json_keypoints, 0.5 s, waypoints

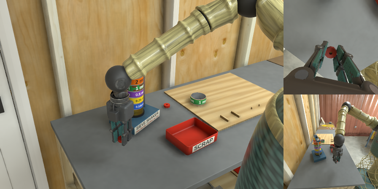R 665 131 107, 0 -1 -100, -83 -55 1, 27. Camera -89 432 718, 78 -40 -48, -46 -89 0
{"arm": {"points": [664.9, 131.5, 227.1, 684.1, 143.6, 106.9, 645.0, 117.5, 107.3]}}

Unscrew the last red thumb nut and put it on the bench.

{"arm": {"points": [663.7, 130.8, 149.9, 682.6, 139.5, 29.9, 645.7, 122.1, 29.8]}}
